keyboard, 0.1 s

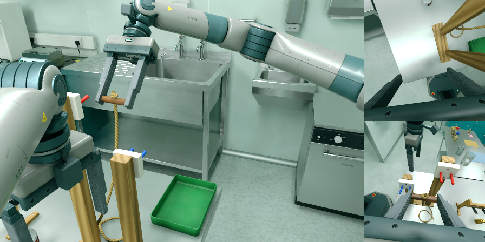R -165 260 609, -26 71 -65, -93 0 36, 69. L -194 383 329, 0 100 0, 48 0 88, 128. Camera 1512, -1 46 89, 100 2 0

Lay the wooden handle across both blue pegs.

R> d12 f12 s5 x10
